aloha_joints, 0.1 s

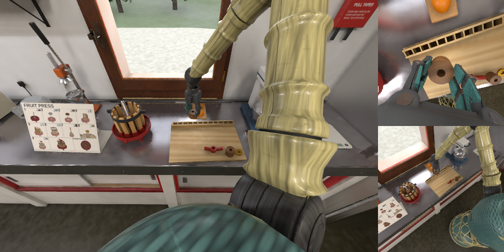R joints 149 35 -10 112 137 36 -99, 621 -513 191, -1 -1 -100, -95 -30 1, 51. Torso joints 772. Base. Head -40 45. Camera 113 -57 753, 54 -45 -71, -64 -77 0
[2.607, 0.604, -0.178, 1.952, 2.392, 0.636, -1.725, 0.45, 0.772, 0.000, 0.000, 0.000, -0.698, 0.785]

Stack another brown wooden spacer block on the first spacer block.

[2.573, 0.556, -0.089, 1.911, 2.445, 0.677, -1.696, 0.37, 0.771, 0.000, 0.000, 0.000, -0.696, 0.785]
